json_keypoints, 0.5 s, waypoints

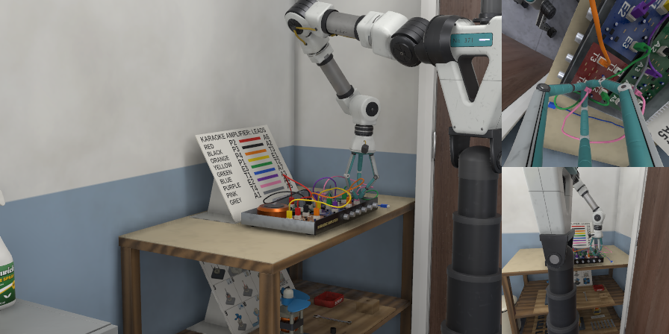R -134 -532 893, 2 -6 -100, 28 -96 7, 2, tips 0 -4 196, 8 2 198, -9 2 198. Base. Camera 1673 1065 1345, -64 -76 -15, -76 64 0
{"arm": {"points": [-136.1, -524.3, 1013.0, -137.1, -521.5, 892.6, -130.9, -542.3, 894.0], "thumb": [0.0, -4.2, 196.0], "index": [8.2, 2.1, 198.0], "middle": [-8.7, 2.5, 198.3]}, "base": [0.0, 0.0, 0.000]}

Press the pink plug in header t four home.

{"arm": {"points": [-136.5, -524.2, 1012.6, -137.0, -521.8, 892.2, -131.2, -541.4, 893.6], "thumb": [0.0, 0.7, 194.8], "index": [-5.8, -3.6, 192.5], "middle": [5.7, -3.2, 192.8]}, "base": [0.0, 0.1, 0.000]}
